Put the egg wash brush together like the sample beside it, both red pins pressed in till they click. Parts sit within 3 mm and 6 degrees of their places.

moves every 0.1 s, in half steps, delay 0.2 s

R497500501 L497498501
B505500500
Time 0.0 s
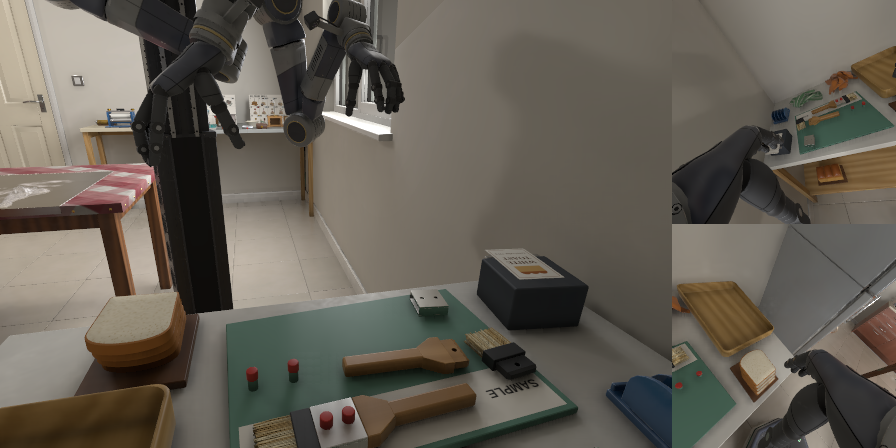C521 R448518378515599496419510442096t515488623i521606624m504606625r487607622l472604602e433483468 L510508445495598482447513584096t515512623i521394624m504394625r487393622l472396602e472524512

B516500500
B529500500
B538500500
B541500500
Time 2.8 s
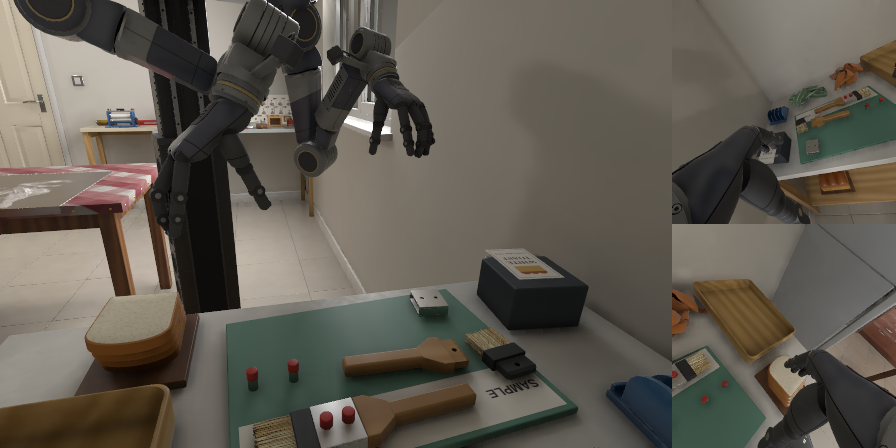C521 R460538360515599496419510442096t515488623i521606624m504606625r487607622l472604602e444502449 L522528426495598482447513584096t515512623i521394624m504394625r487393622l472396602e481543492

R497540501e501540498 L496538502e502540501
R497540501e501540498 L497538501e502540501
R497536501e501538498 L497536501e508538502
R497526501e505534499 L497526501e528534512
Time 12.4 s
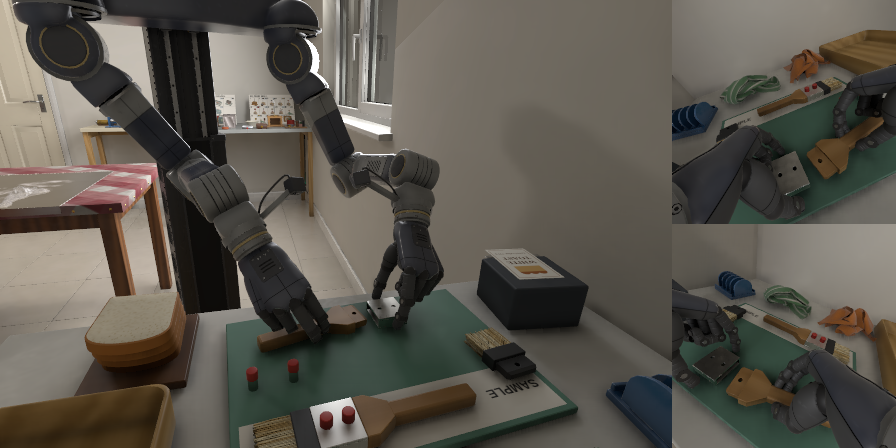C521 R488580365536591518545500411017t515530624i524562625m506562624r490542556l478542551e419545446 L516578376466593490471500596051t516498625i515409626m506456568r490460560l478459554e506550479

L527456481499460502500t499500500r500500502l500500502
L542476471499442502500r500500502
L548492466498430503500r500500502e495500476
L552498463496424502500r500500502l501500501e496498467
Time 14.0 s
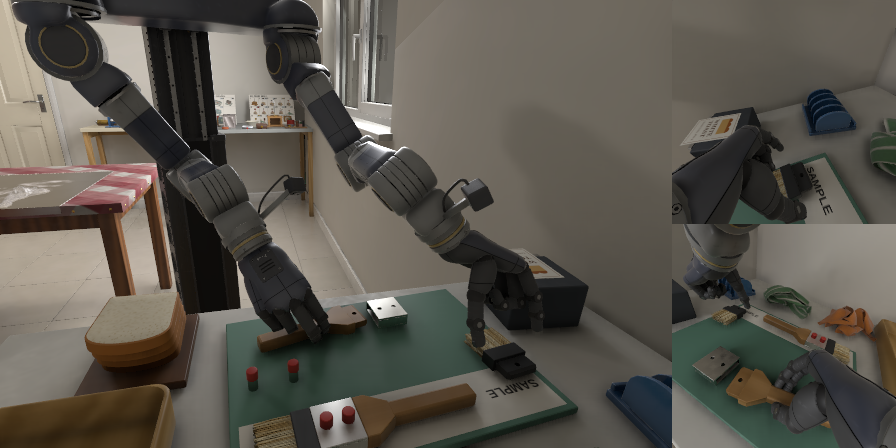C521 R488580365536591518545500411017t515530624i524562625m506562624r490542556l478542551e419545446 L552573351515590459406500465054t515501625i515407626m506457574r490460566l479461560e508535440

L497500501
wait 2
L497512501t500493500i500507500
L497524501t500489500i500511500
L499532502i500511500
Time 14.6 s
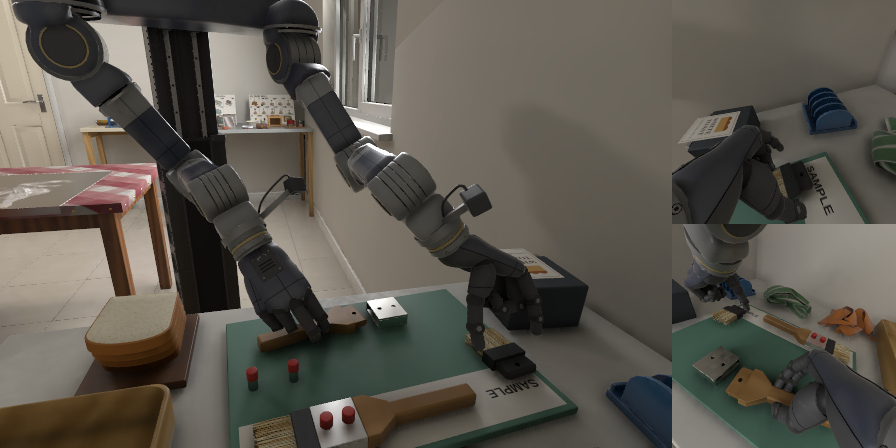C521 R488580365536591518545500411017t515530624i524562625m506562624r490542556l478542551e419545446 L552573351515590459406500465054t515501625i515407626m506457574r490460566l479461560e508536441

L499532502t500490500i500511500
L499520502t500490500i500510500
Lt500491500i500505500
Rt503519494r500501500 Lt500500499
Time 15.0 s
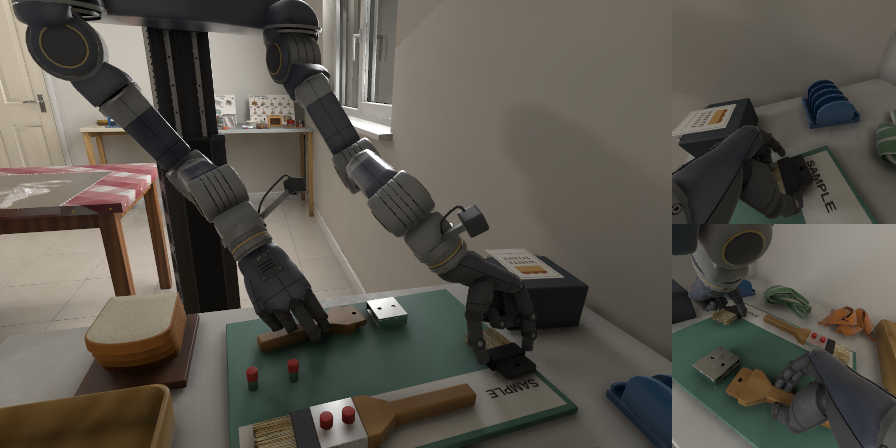C521 R488580365536591518545500411017t515530624i524562625m506562624r490542556l478542551e419545446 L552581351515590459406500465035t515488625i515421626m506457574r490460566l479461560e507537441

Lt501493499i501511498m500500498r500500498l500499498
Lt501486498i502519496m500500497r500500497l501500497
Lt502481498i502520496m500500497
Lt501478497i502520496m500500497r500500497l501499497
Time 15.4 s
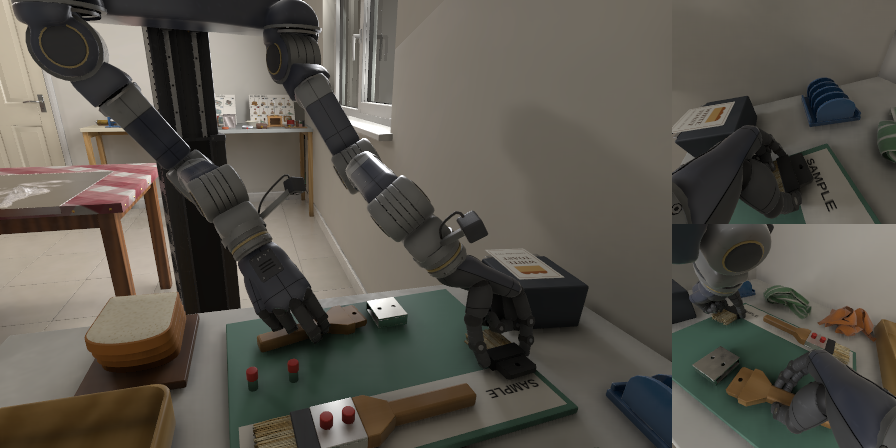C521 R488580365536591518545500411017t516530624i524562625m506562624r490543556l478542551e419545446 L553581351515590459406500465032t515487624i515423625m506457573r490460565l479461559e507537441

Lt501477496m500500497r500500497l501500497
L497494501t501478496i502520496m500500497
L497486501m500500497r500500497l500500498
L498466503500502500500
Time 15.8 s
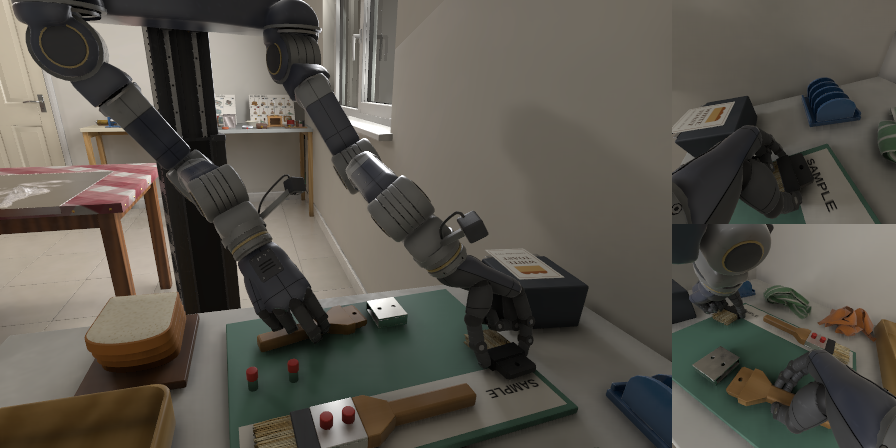C521 R488580365536591518545500411017t516530624i524562625m506562624r490543556l478542551e419545446 L553581351515590459406500465031t515486624i516424625m506456569r490460561l479461555e507537441

L495454509500510500500i502521495m500500497r500499497l500500498
L488468521500530500500
L482490531500548500500m500500497l500499498e512536574
L479498536500556500500
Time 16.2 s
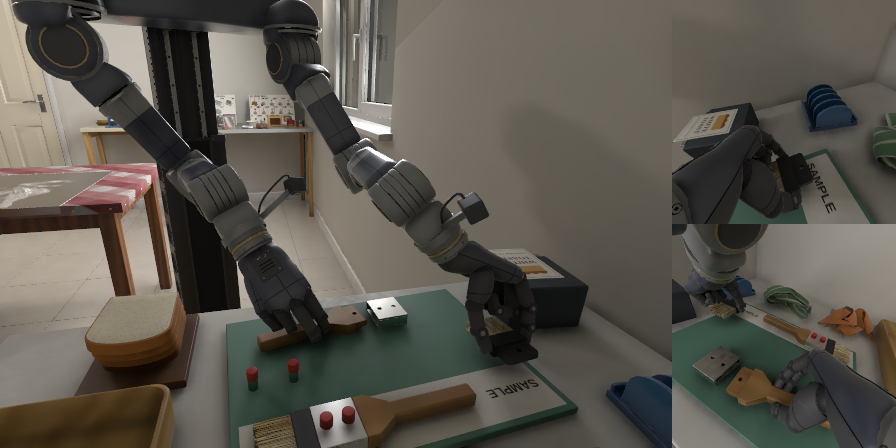C521 R488580365536591519545500411017t516530624i524562625m506562624r490543556l478542551e419545446 L552574352512590458404500472031t515486624i515424625m506456566r491460558l479460553e508539446

L476498537500558500500t502479497m500499498r499499499
L476498537500558500500
L477498535500556500500
L477498535501556498500i502521496m500499500r500498499l500499499e500512556
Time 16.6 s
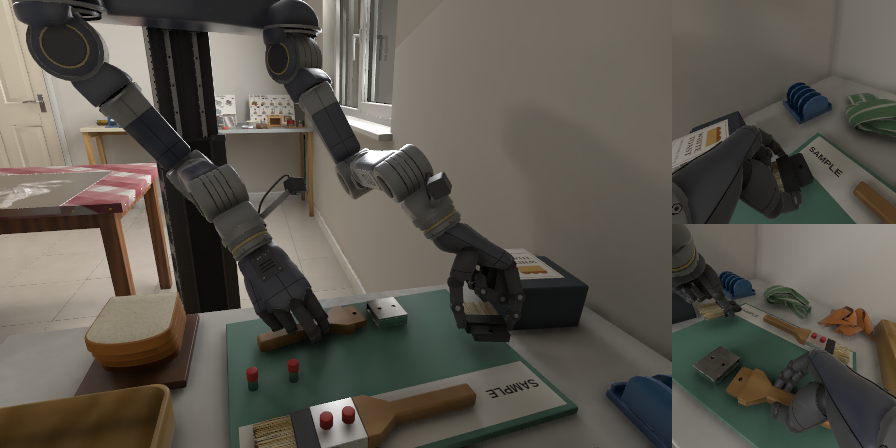C521 R488580365536591518545500411017t516530624i524562625m506562624r490543556l478542551e419545446 L546573360494590457401500514031t515486624i515424625m506456563r490459557l479459551e507547464

L475500534501558498500e506506550
L478500533500558500500e508500542
L478500533500558500500e512494535
L477498535500558500500e519490527
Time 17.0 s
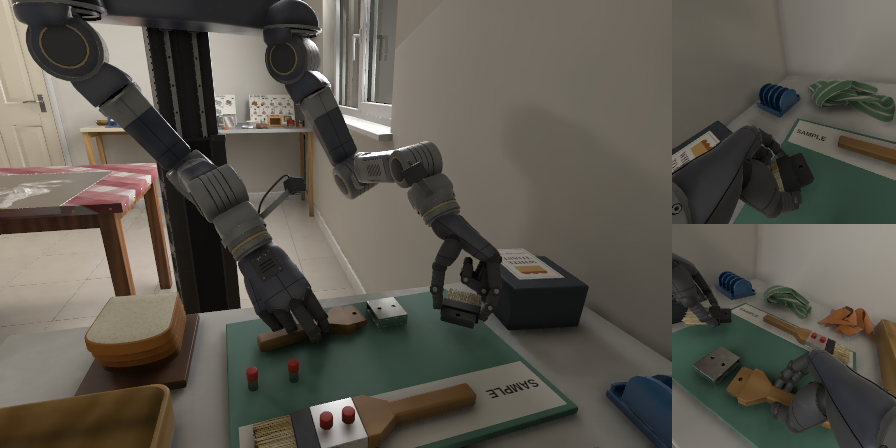C521 R488580365536591518545500411017t516530624i524562625m506562624r490543556l478542551e419545446 L541573368476590463416500554032t515486624i515424625m506455563r490457556l478458551e507549475

L475498534500558500500
L475498531500558500500
L476502530500556500500
L482516522500540500500
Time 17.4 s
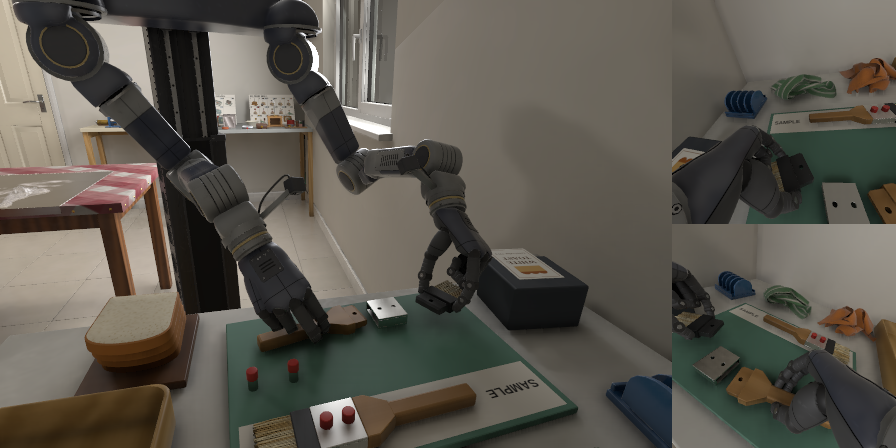C521 R488580365536591518545500411017t516530624i524562625m506562624r490543556l478542551e419545446 L536573376463590477447500585032t515486624i515424625m506455563r490457556l478458551e511547480

L488530512500522500500
L493532505502510501500
L496526502
L497514501
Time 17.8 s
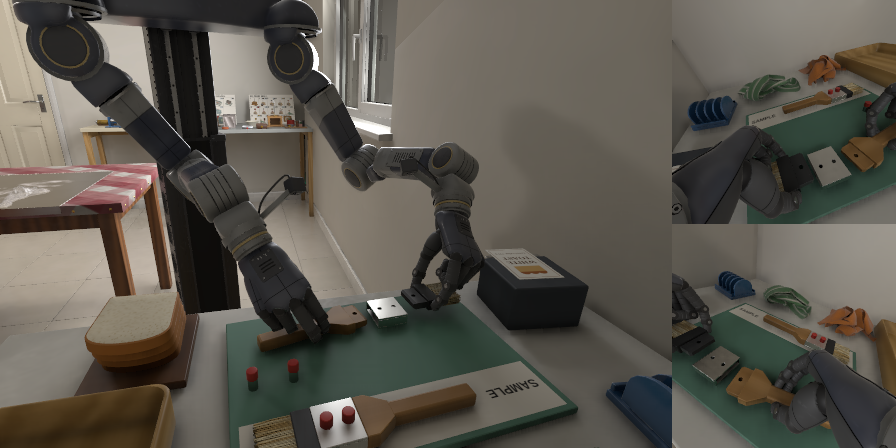C521 R488580365536591518545500411017t516530624i524562625m506562624r490543556l478542551e419545446 L532578380458590487471500596032t515486624i515424625m506455563r490457556l478458551e512546480

hold
hold
L495498501
L491498499
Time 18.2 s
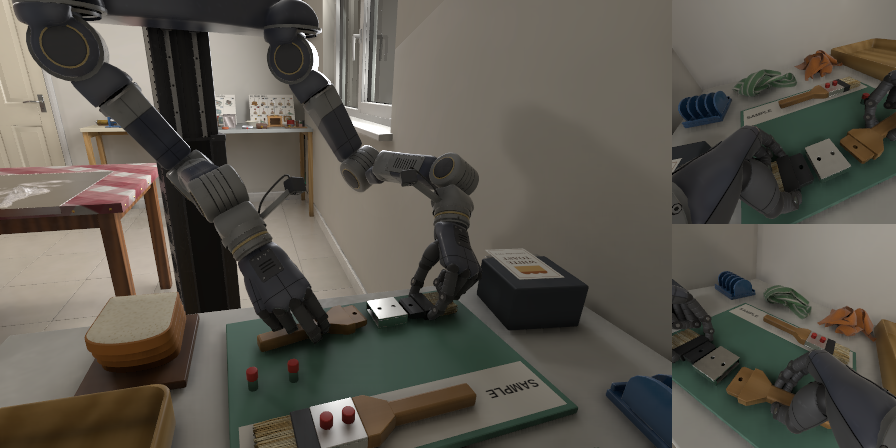C521 R488580365536591518545500411017t516530624i524562625m506562624r490543556l478542551e419545446 L532581380458590488471500596032t515486624i515424625m506455563r490457556l478458551e512546480

L488498497
L481498496
L474498494
L470500492
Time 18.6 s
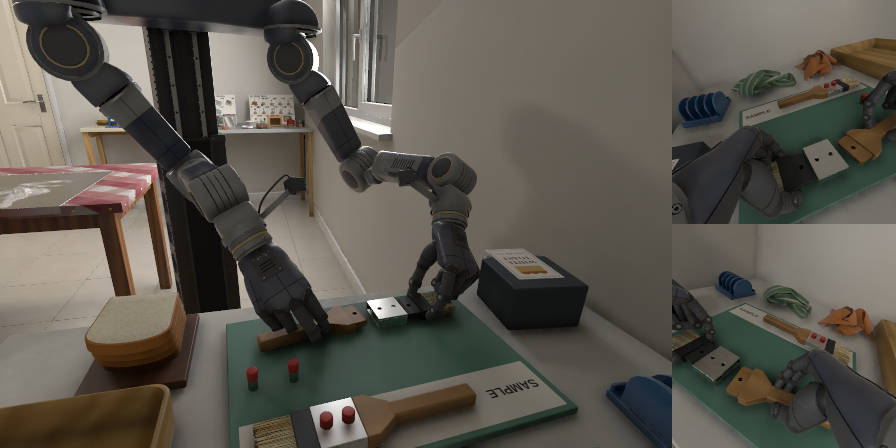C521 R488580365536591518545500411017t516530624i524562625m506562624r490543556l478542551e419545446 L530581380458590488471500596032t515486624i515424625m506455563r490457556l478458551e511547480

L474500494
L481498496
L489498498
Rt501519494i499491497m499493497
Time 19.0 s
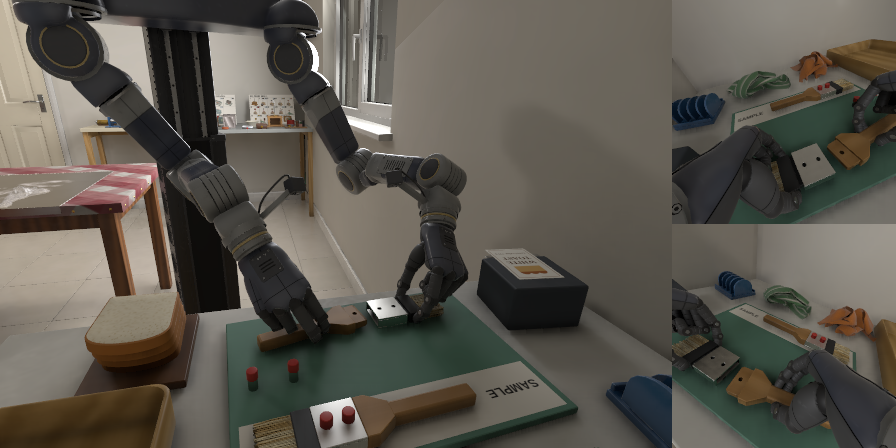C521 R488580365536591518545500411017t516530624i524562625m506562624r490543556l478542551e419545446 L525581378458590487471500596032t515486624i515424625m506455563r490457556l478458551e509548480

hold
hold
R506502501500498500500
R515500502500496500500
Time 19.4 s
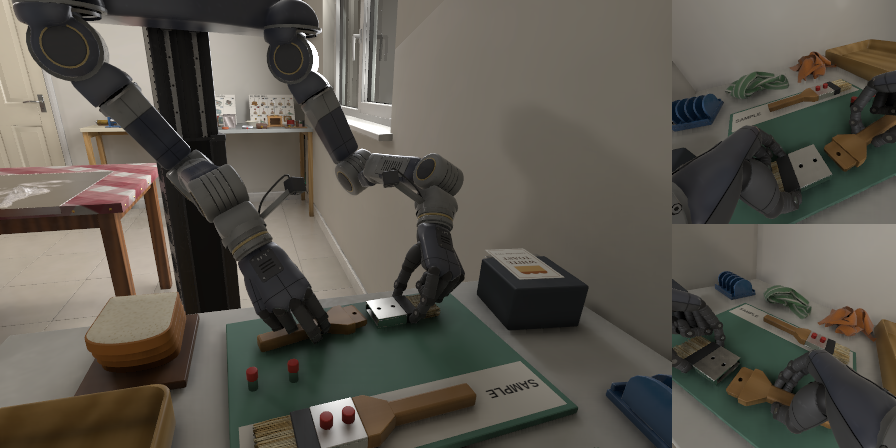C521 R488580365536591518545500411017t515530624i524562625m506562624r490543556l478542551e419545446 L525581378458590488471500596032t515486624i515424625m506455563r490457556l478458551e509548480

R519500504
R518500506 L497500501t500479496
R513500501
R506500494 L497498501
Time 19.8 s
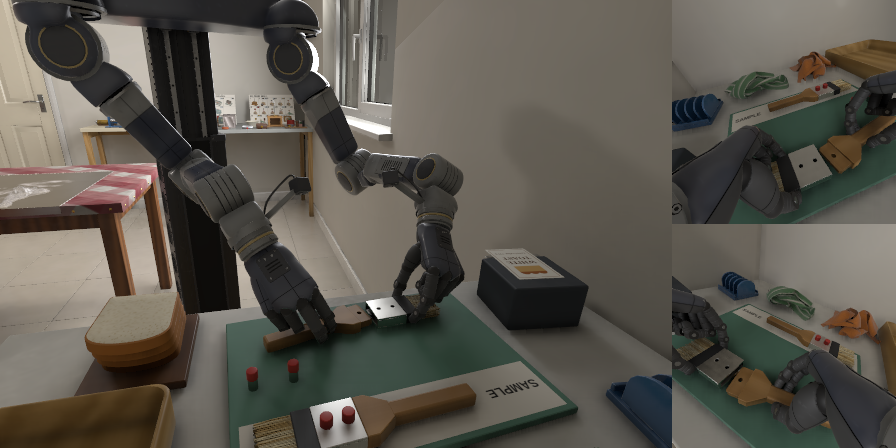C521 R491580365536591519547500411017t515530624i524562625m506562624r490543556l478542551e421544445 L524581378458590488471500596032t515486624i515424625m506455563r490457556l478458551e508548480

R503500490 Le505496503
R502500492t502517495i499492498m500494499
R503500502500504500500t502519494m500493498e509492508
R506502513500510500500
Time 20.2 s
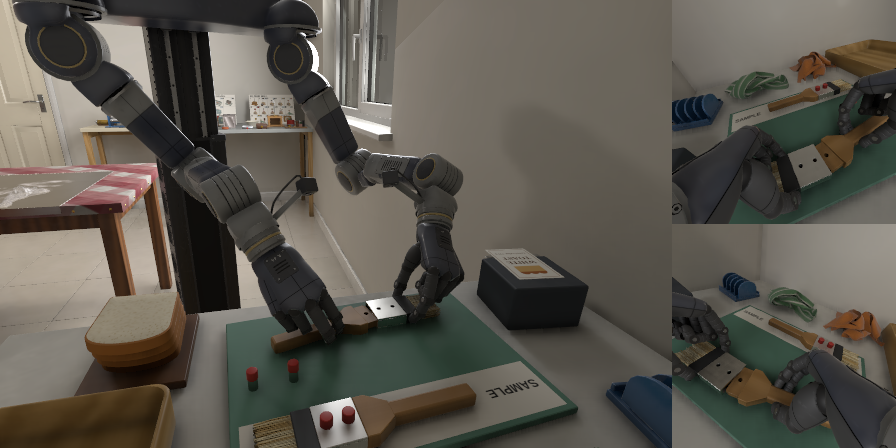C521 R493580364536591519547500412017t515530624i524561625m506562624r490543556l478542551e423543444 L524581378458590488471500596032t514486624i515424626m506455563r490457556l478458551e509548480

R514502524500518500500i498492497
R520502530500524500500t503519494
R517502526501518498500
R509502517501510498500
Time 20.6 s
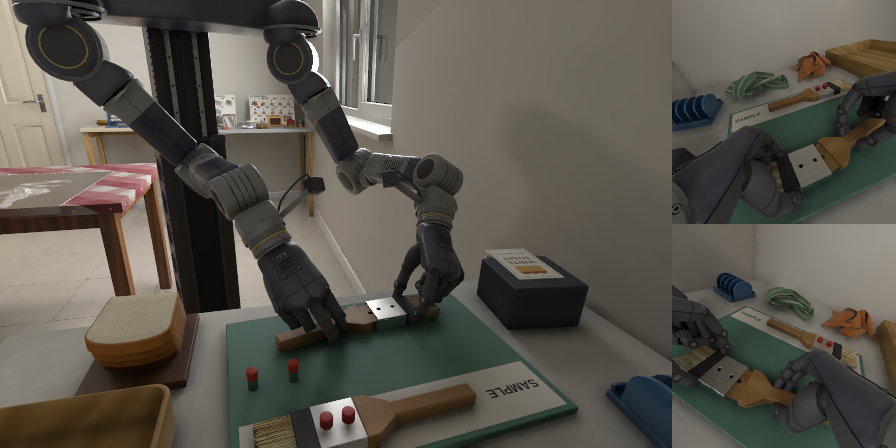C521 R495580367537592515537500407017t515530624i524561625m506562625r490543556l478542551e424539450 L524581378458590488471500596032t514486624i515424626m506455563r490457556l478458551e509548480

R504502509 Lt502479496
hold
R501500505502500501500
hold
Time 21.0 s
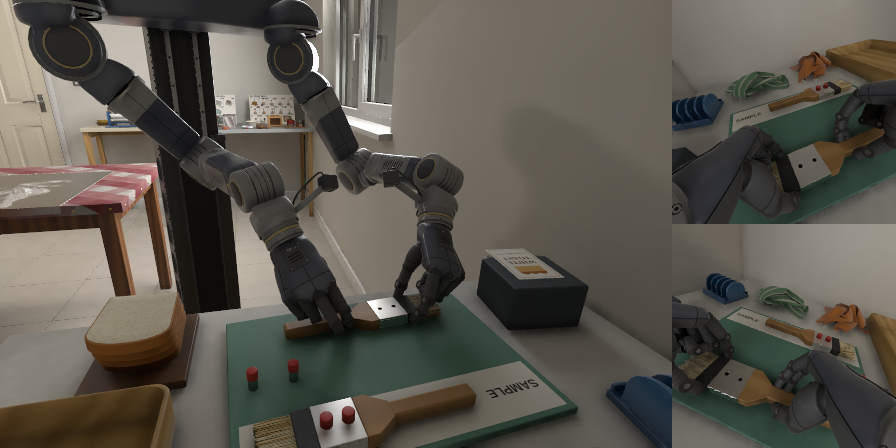C521 R497580369539591512531500405017t515530624i524562625m506562624r490543556l478542551e424538452 L525581378458590487471500596032t514486624i515424625m506455563r490457556l478458551e509548480

hold
Rt502514496i499493498m499495498 Lt502484498i502516497
Rt501505499i500498500m500498500 Lt501495500i501506500
Rt500499500i500501500m500501500 Lt500501500i500499500
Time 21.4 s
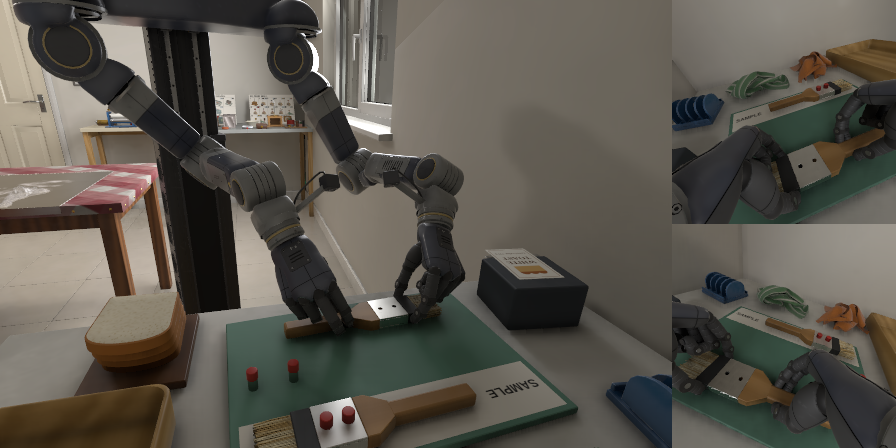C521 R497580369538592512530500405017t515530624i524562625m506562624r490543556l478542551e425538452 L525581378458590487471500596032t514486624i515424625m506455563r490457556l478458551e509548480

Rt500498500i500502500m500502500 Lt500502500i500498500
R501500503t500497500i500503500m500504500 L496498500t500503500i500497500
Rt500496500i500504500m500505501 Lt500504500i500496500
R497496501t500492500i500509500m500511501r500499502l500499504 L497496501t500511500i500488500m500501505r500502504l500501503
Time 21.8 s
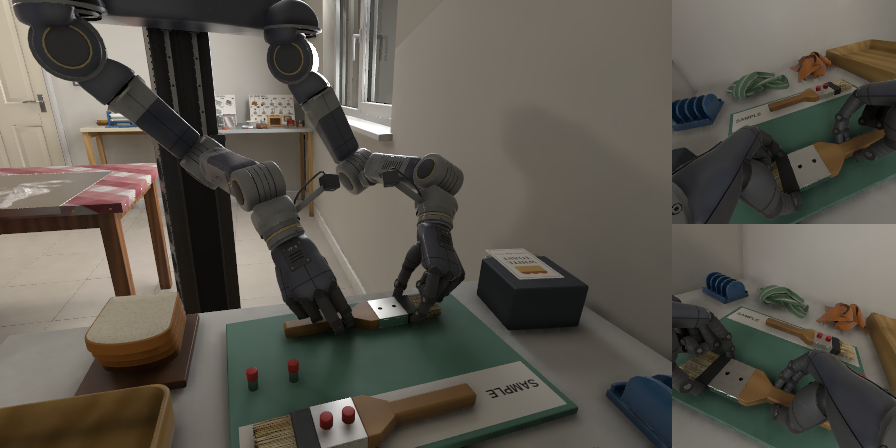C521 R497580370538591513531500405021t515527624i524564625m506563624r490543556l478542551e425538452 L524581378458590488471500596035t514488624i514422626m506455563r490457556l478458551e509548480

R497492501t500494500i500508500m500512501r500498506l500499503 L499490502t501509500i501488500m500502507r500501504
R497474501i500506500r500499504l501498506 L499474502t501506500m500502507r500502507l501502506
R494456494499500502500m500502500l501499503 L497456501m500500506l500501503
R482456471496500511500i500501500m500499500r500498504 L498442499m500500505r500500504
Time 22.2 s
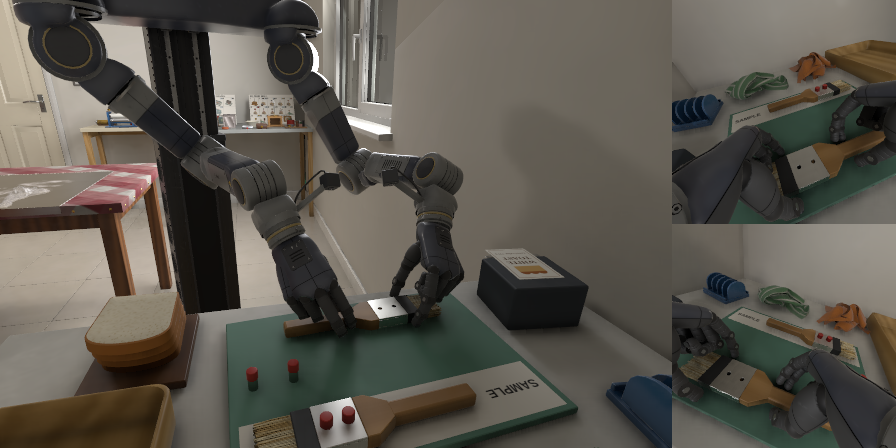C521 R498579370538591513531501405037t515521624i524572625m506574625r490541560l478541554e425537453 L524579378458590488471500596049t514498624i515410626m506456568r490458559l478459553e510548480

R471464446492500521500m500498500l500500502 L501436498499504497500r500500502l500500502
R462478427492500530500e545476455 L516440489499516490500r500500502
R457488419490500533500r500500502e545478447 L529448478496528484500
R457492419489500535500l501500502 L538462471493536480500r500500502l500500502
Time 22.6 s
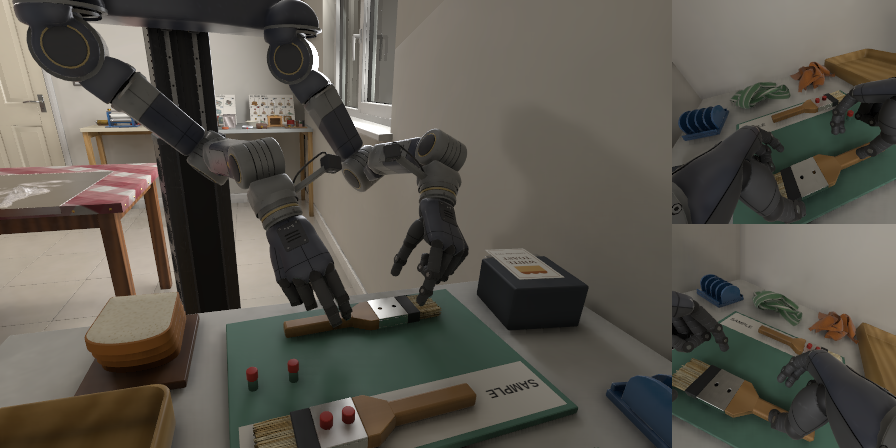C521 R493571361528596509531500405039t515520624i524573625m506574625r490539564l478539557e433533447 L525567378459591488474501596051t515499624i515408626m506457574r490459564l478461557e516543477

R459494427491500532500r500501501 L543472470491540476500
R469502450492500521500r500501501 L545476471489540475500l501500501
R483510474496500511500 L542478471485540478500r500501500l501500501e532450461
R492508490 L544478472484542479500
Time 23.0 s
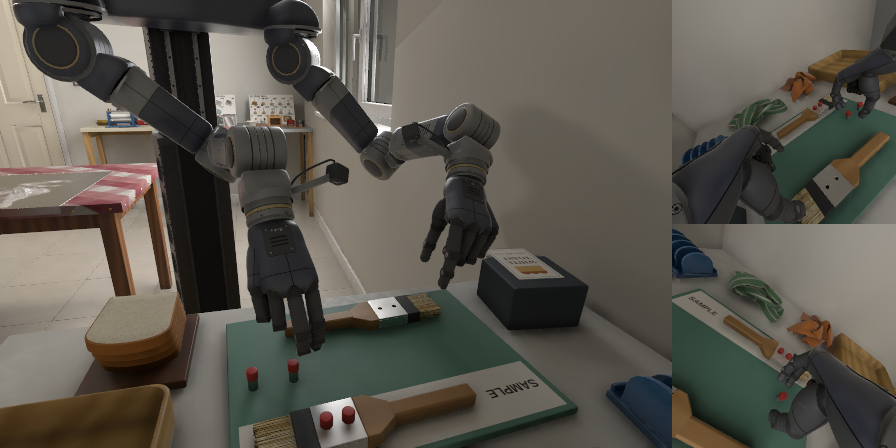C521 R484570344503600502530501405039t515520624i524574625m506574625r490540566l479539559e439531436 L536559371472596493502508600051t515499624i515408626m506457574r490459566l478461559e526532469

L546478473483542481500
L541480473482540483500
L536484477482536483500
L525488485486526487500
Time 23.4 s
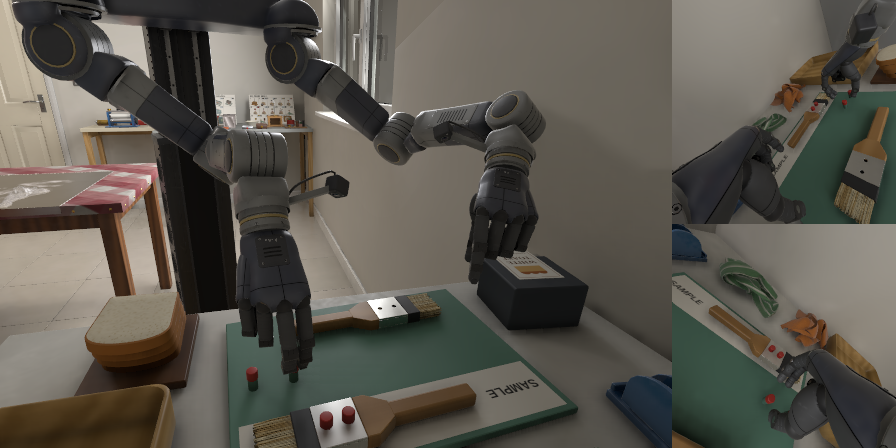C521 R482571341500600501531501405039t515520624i524574625m506574625r490540566l479539559e439531435 L546555365484598489535516592051t515499624i515408626m506457574r490460566l479461560e531522459

L514492492492516493500
L504494498
L500496500498502499500
hold
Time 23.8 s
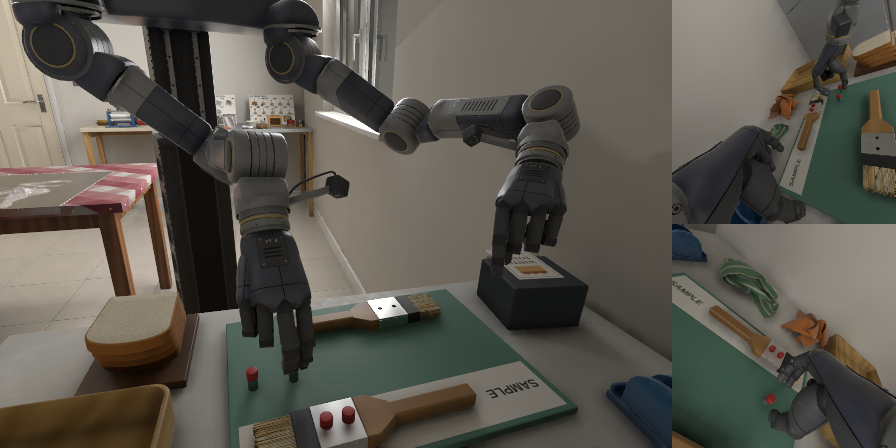C521 R483571341500600501531500405039t515520624i524574625m506574625r490540566l479539559e439531435 L552553362489598483552520583051t515499624i515408626m506457574r490460566l479461560e532517453

hold
R497512501t500504500i500496500m500496500
R499524502500502500500t500505500i500495500
R499530502i500495500m500495500
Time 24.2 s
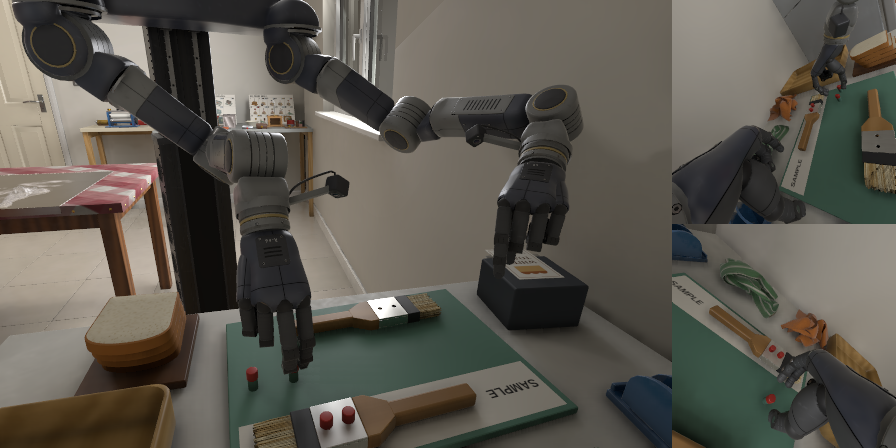C521 R483572341500600500531500405039t515520624i524573625m506574625r490540566l479539559e438531435 L552552361489598482552521583051t515499624i515408626m506457574r490460566l479461560e532517453

R500526500500502500500t500504500i500495500m500495500
R497516501t500504500i500495500m500495500
Ri500495500m500495500
Rt500504500i500495500m500495500
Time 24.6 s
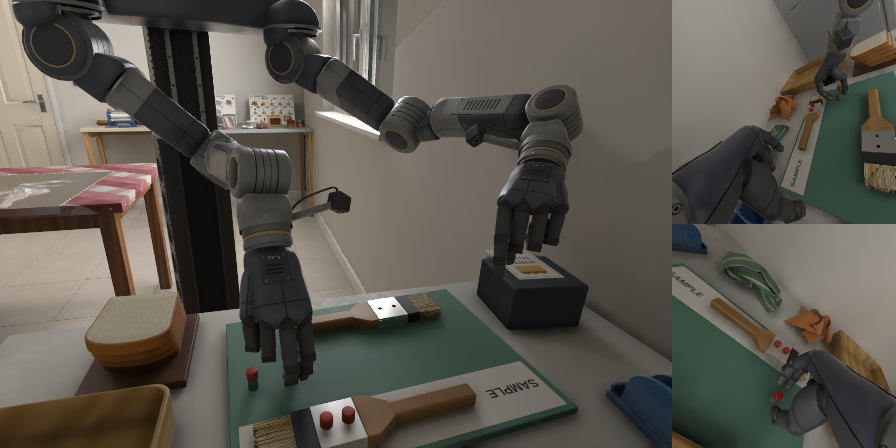C521 R483578341500600501529501404027t515525624i524567625m506568625r490540566l479539559e437533434 L552553361489598482552521583051t515499624i515408626m506457574r490460566l479461560e532517453

Rt500504500i500495500m500495500
Rt500504500i500495500m500495500
Rt500504500i500494500m500495500
Rt500504500m500495500
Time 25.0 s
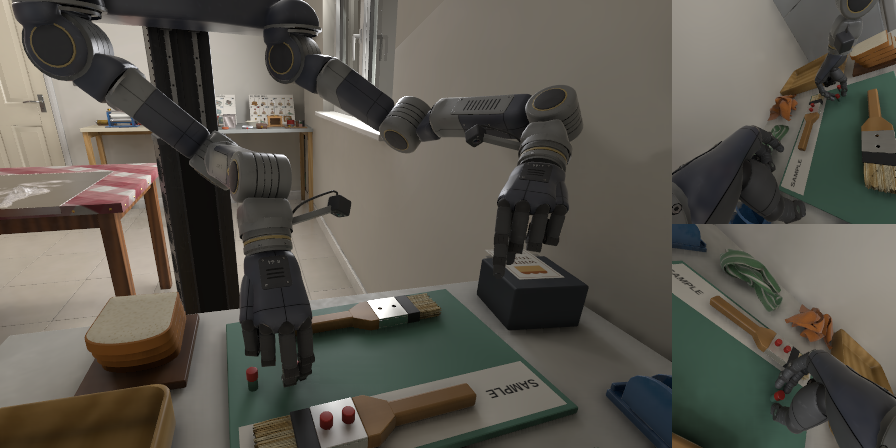C521 R483578342500600501529501404016t515530624i524561626m506562625r490540566l479539559e437533435 L552553361489598482552521583051t515499624i515408626m506457574r490460566l479461560e532517453

Rt500504500
Rt500502500
Rt501505499i499496499m500499499r500500499
Rt501509497i499494498m500497498r500500497l500500497
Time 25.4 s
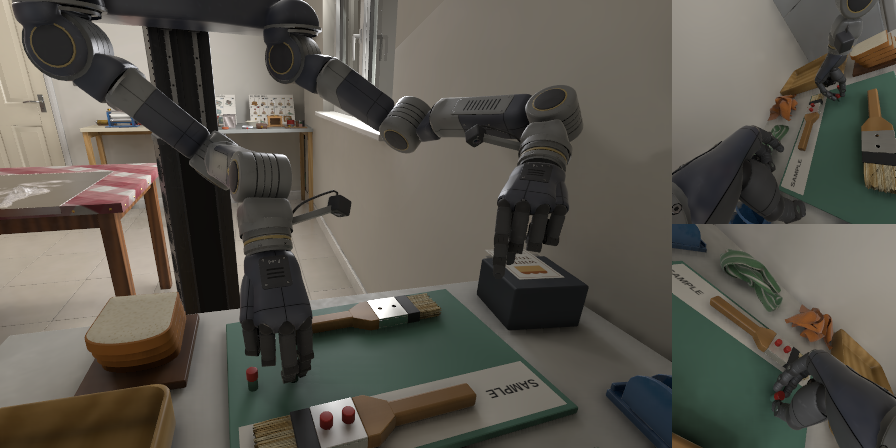C521 R483578342500600501529501404008t515533625i524557626m506556625r490540566l479539559e437533435 L552553361489598482552521583051t515499624i515408626m506457574r490460566l479461560e532517453

R497496501t501510497i499494498
R497482501t501511496i498493497m500496498r500500497
R499464502r500500497l501501498
R507454509t502512496i498491497m500494498l501501498e518480506
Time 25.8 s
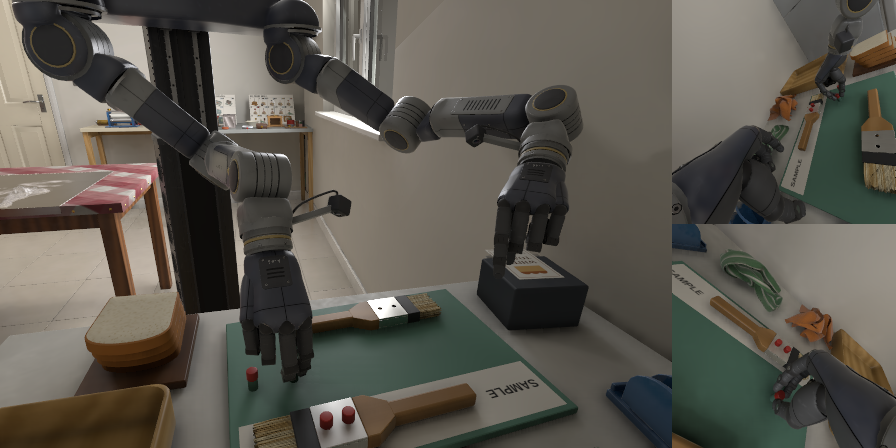C521 R483577342500600501529501404006t515535624i524556626m506556624r490540563l479540557e437533435 L552553361489598482552521583051t515499624i515408626m506457574r490460566l479461560e532517453

R517452522r500500497l501501498e518476513
R538468546r500500497l500500498e510482522
R558488567l500500498e502488529
R568498577t502513496r500501497l500500498e499490530
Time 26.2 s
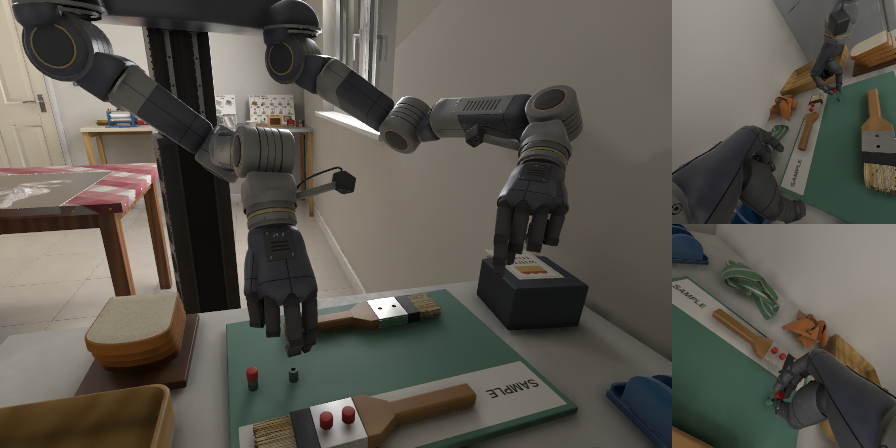C521 R486568345500600500529500404005t515535624i524555626m506555625r490540560l479541555e440529438 L552553361489598482552521583051t515499624i515408626m506457574r490460566l479461560e532517453

R570498578e502488524
R570498578t502514496l500501498e505486519
R568500574t503515495i498491496r500501499e506484513
R556508563t503516494i497490496m499494497e506486506
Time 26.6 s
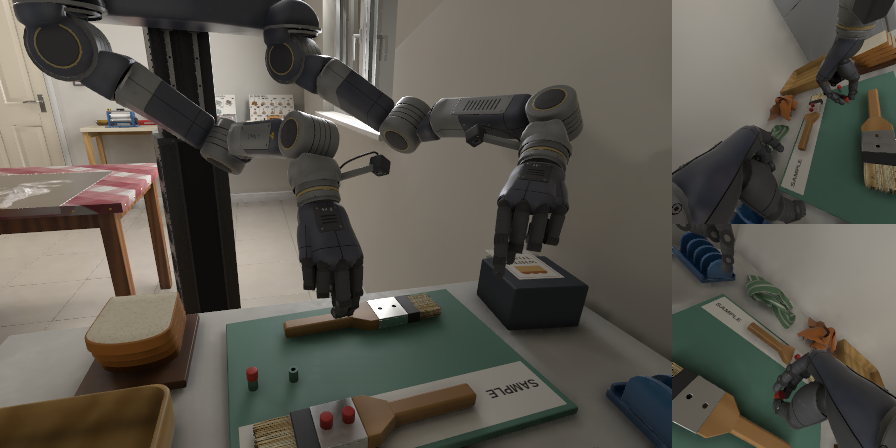C521 R501567362500600500529500404005t515535624i524555626m506555625r490541557l479541552e440526444 L552553362489598482552521583051t515499624i515408626m506457574r490460566l479461560e532517453

R542516548t503517494m499493497r499501499e504492500
R522522527r499501499e502500497
R505522507i498489496e499506495
R496516500e499504495
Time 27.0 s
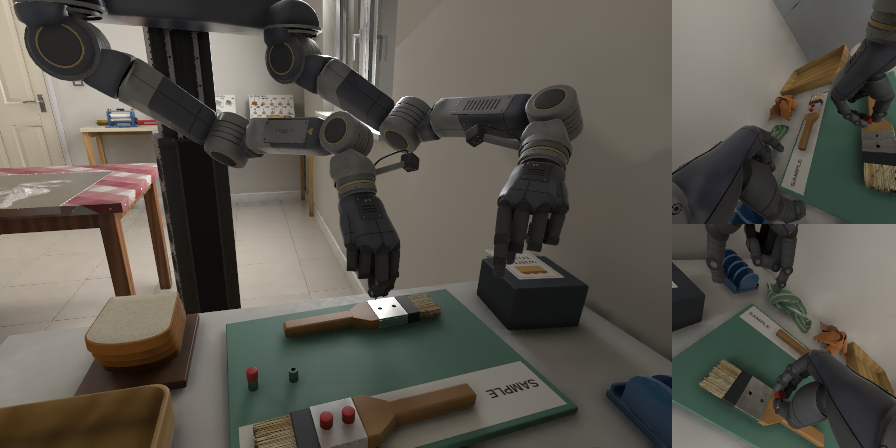C521 R513570375500600500529501404004t515536624i524556626m506554625r490542556l478542551e440525445 L552553362489598482552521583051t515499624i515408626m506457574r490460566l479461560e532517453

hold
hold
R497498501t502514495i496488495m500498498r500501500
Rt502512496i497490496m501499499
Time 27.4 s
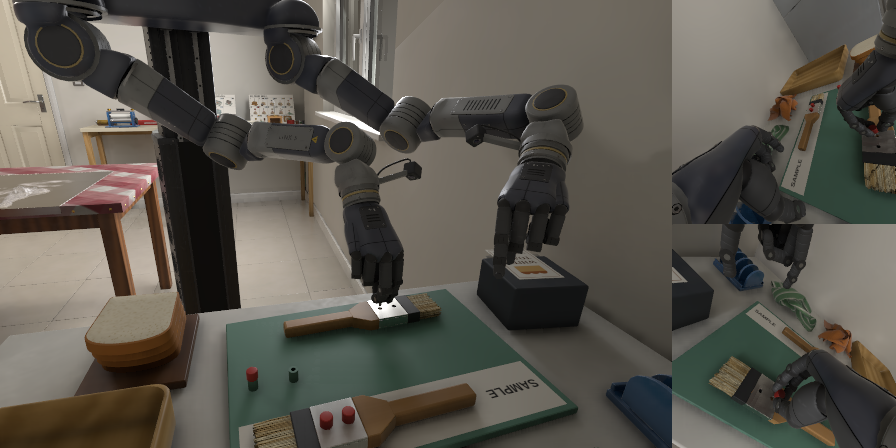C521 R513573375500600501529501404002t515537624i525556626m505552624r490542556l478542551e440526445 L552553361489598482552521583051t515499624i515408626m506457574r490460566l479461560e532517453

R497502501t502511496
R497506501t502513495i497488495m500497499
R497508501t502515495i496487495
R497508501t502510497i497489496m500499500
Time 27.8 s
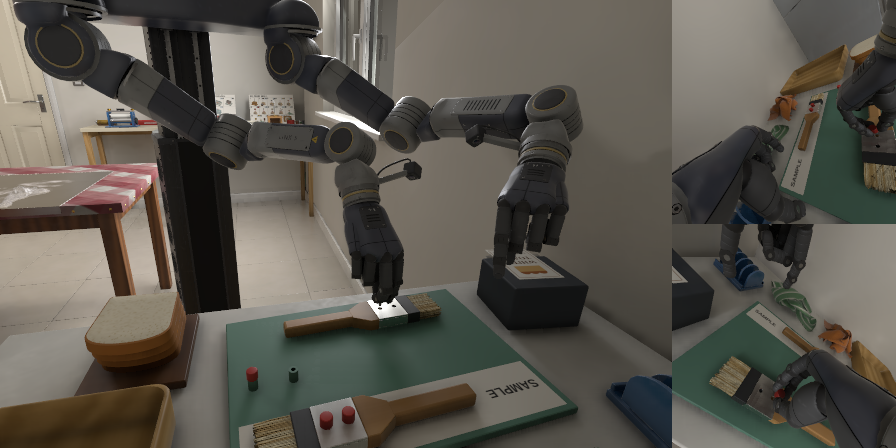C521 R513573375500600501529501404003t515537624i525556626m506553624r490543556l478542551e440526445 L552553361489598482552521583051t515499624i515408626m506457574r490460566l479461560e532517453

hold
R497502501i497489496
Rt502509497
hold
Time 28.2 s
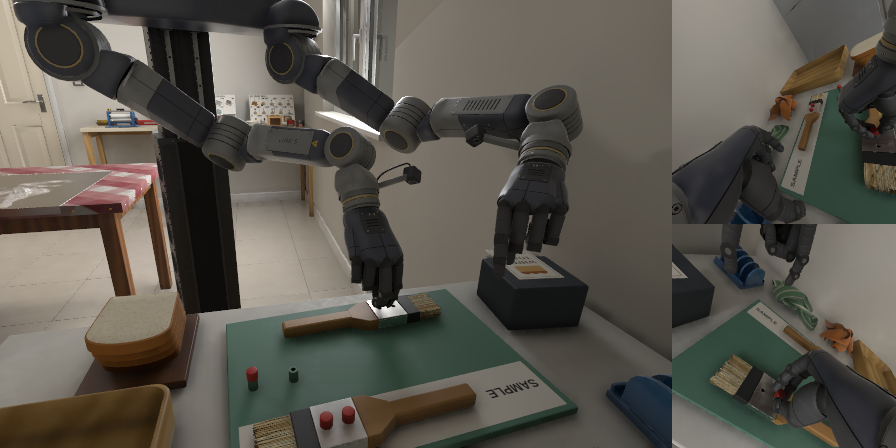C521 R513575375500600501529501404003t515537624i525556626m506553624r490543556l478542551e439526445 L552553361489598482552521583051t515499624i515408626m506457574r490460566l479461560e532517453

R499500502t502511496i496488495
R499494502t502513495m500498499
R497488501t503515495i497487495
R496492500t502510497i498489496m501500500
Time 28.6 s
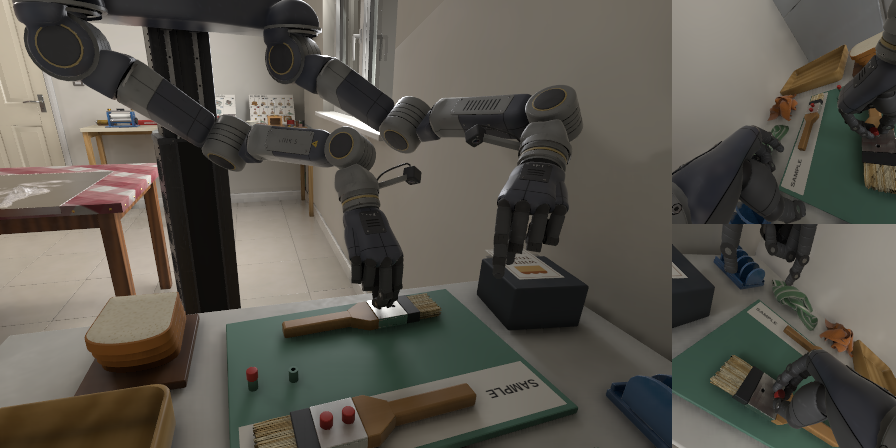C521 R513575375500600501529501404003t515536624i524556626m506553624r490543556l478542551e440526445 L552553361489598482552521583051t515499624i515408626m506457574r490460566l479461560e532517453

R494502499
R495508497m500499500
R497508498
R497506501
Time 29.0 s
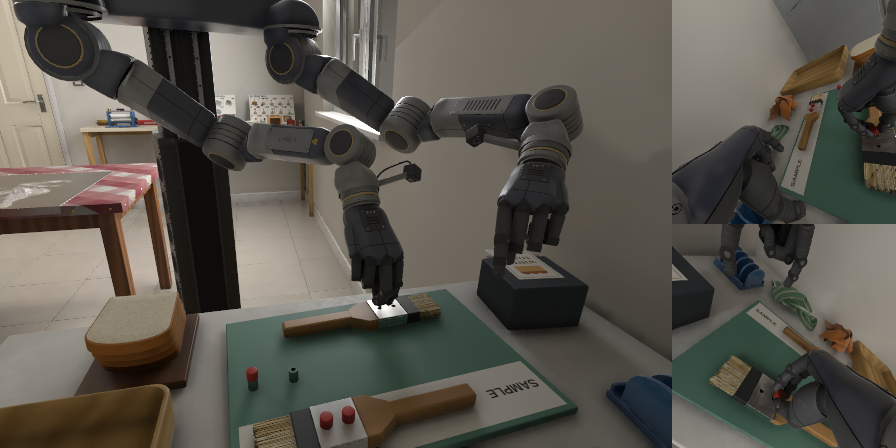C521 R513574375500600501529501404003t515536624i525556626m507554624r490543556l478542551e439526445 L552553362489598482552521583051t515499624i515408626m506457574r490460566l479461560e532517453

hold
Rt504512496i496488495m500498499
Rt504514496i496487495
Rt504514495i496487494m500497499
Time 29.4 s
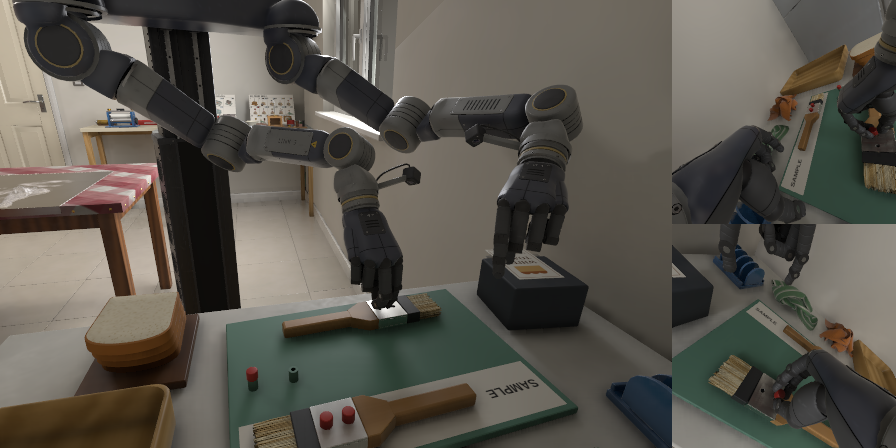C521 R513575375500600500529500404003t515536624i525556626m506553624r490543556l478542551e439527444 L552553362489598482552521583051t515499624i515408626m506457574r490460566l479461560e532517453

R496506502t504515494i496486494
R496510502t504515495i497487495
R494514503i497486494
R494516503
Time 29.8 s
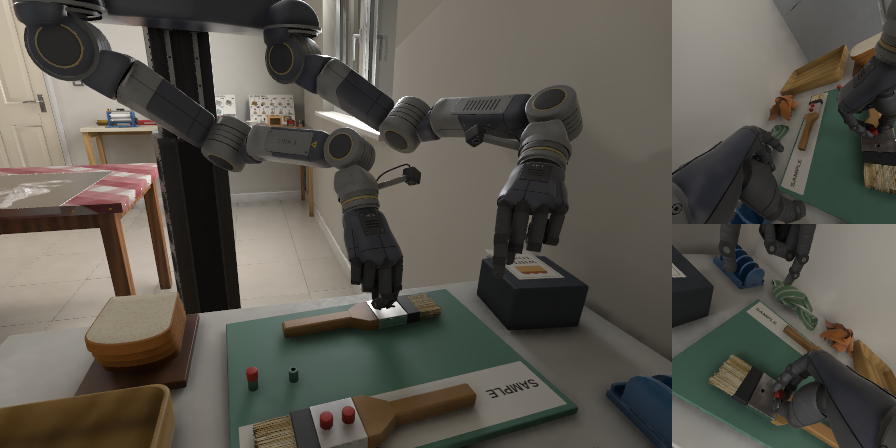C521 R513575375500600500529500404003t515537623i524556626m506553624r490543556l478542551e439527444 L552553362489598482552521583051t515499624i515408626m506457574r490460566l479461560e532517453

R498512503
R501506503
hold
R499506502500500500500
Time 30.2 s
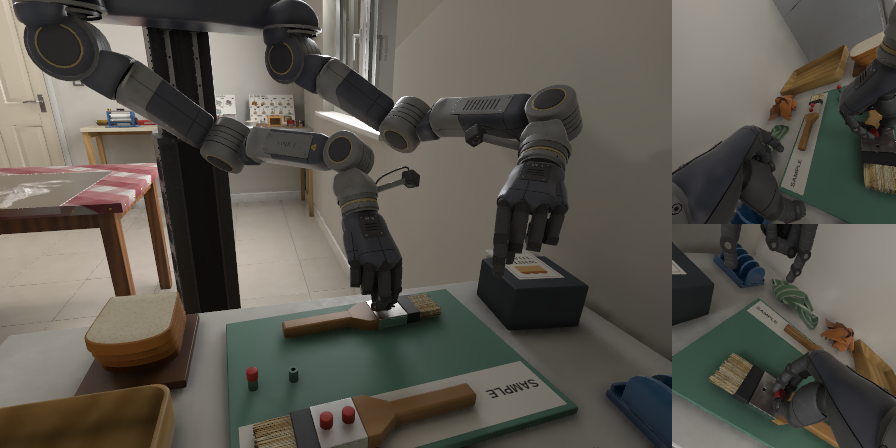C521 R513576375500600500529500404002t515537624i525555625m506553624r490543556l478542551e439527444 L552553362489598482552521583051t515499624i515408626m506457574r490460566l479461560e532517453

hold
Rt504514495m500499500
Rt503511496i496490496
R496504502t501504499i499497499
Rt500499500i500501500m500501500
Rt500498500i501502500m500502500
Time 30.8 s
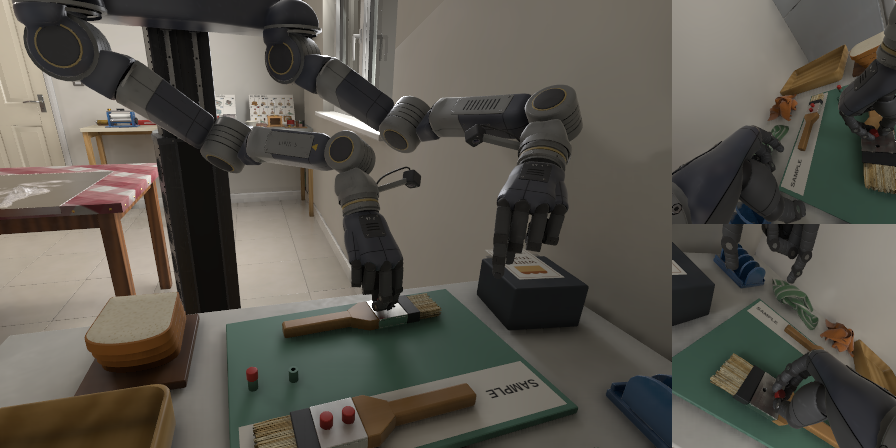C521 R513576375500600500529500404003t515536624i525555625m506553624r490543556l478542551e439527444 L552552362489598482552521583051t515499624i515408626m506457574r490460566l479461560e532517453

Rt500497500i500503500m500504500
Rt500496500i500504500m500505501
Rt500488500i500514499m500517501r500499502l500498504
R497500501t500487500i499521499m500522500r500498506l500499503
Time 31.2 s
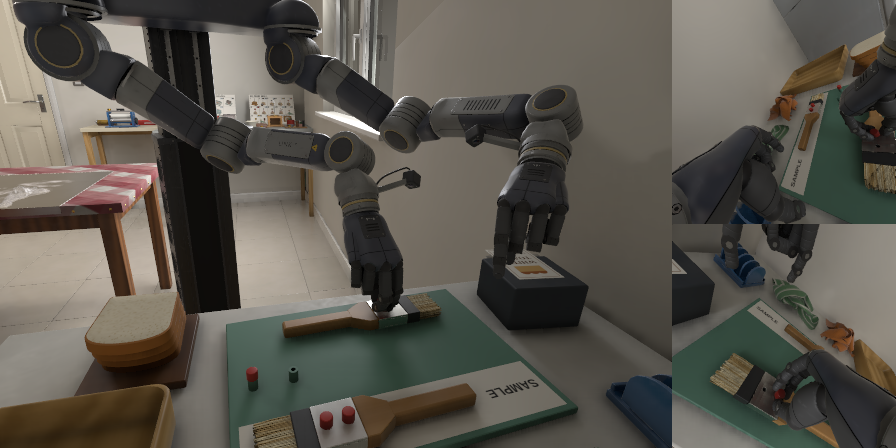C521 R513577375500600500529500404008t515533624i526558625m506555624r490543556l478542551e439527444 L552553361489598482552521583051t515499624i515408626m506457574r490460566l479461560e532517453

Ri498521499m500515501r500499504l501498506
R497496501t501492501i498512500l501499504
R497488501t501497501i499500501m501499501r500498503l500500503
R497472501t500499500i500495501r500498504l500500502
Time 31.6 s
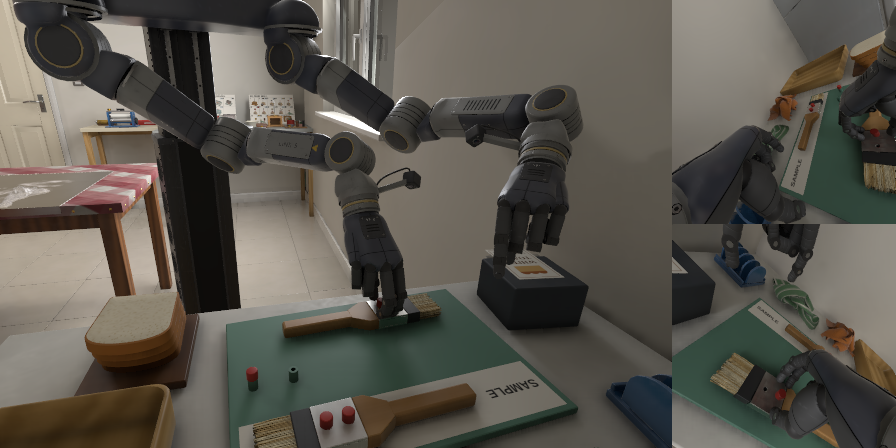C521 R513577375500600500529500404040t514521624i524578624m506575625r490541561l478540556e439527444 L552553361489598482552521583051t515499624i515408626m506457574r490460566l479461560e532517453

R492458498t500501500i500494501
R468462476l501500501e503492506
R441478454r500501501l501500501e496504502
R424490439r500501501e491514495
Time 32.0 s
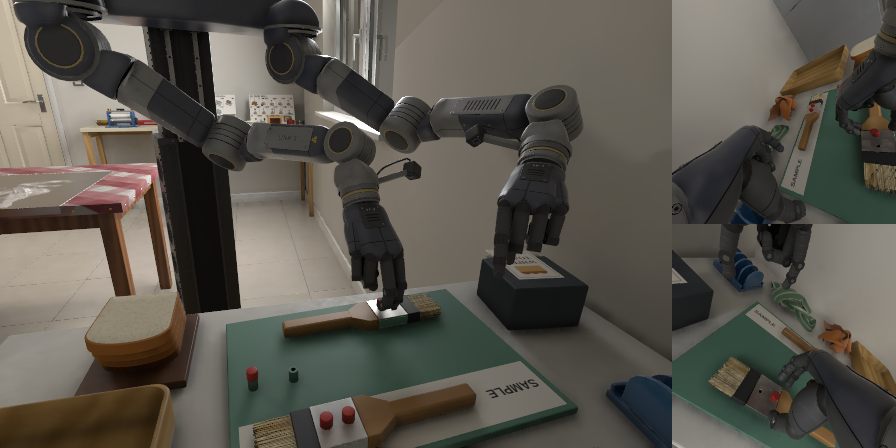C521 R512570374500600500529500404040t515519624i524575626m507574625r490539565l478539558e440526446 L552553362489598482552521583051t515499624i515408626m506457574r490460566l479461560e532517453

R418496434e493518489
R417498433r500500501e494516483
R417498433e497514477
R418496434e499512474
